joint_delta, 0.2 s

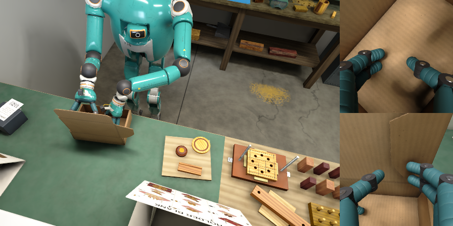R joints 57 5 -7 89 -3 -65 102, 712 -78 140, 87 13 -47, 18 -98 5, 34, tips 0 -27 146, 12 23 146, -12 25 147. L joints 80 30 -59 74 55 -60 101, 644 -6 23, 43 -31 -85, -72 -68 -12, 35, tips 0 24 145, 12 -25 147, -12 -30 148. Torso joints 444. Base. Camera 1192 344 962, -60 -6 -80, -18 98 7

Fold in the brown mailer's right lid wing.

R498502501507506497494498t500499500i500495499m500500500 L494492495484504504492508t500509502i500500500m500503501 T499 B500500500
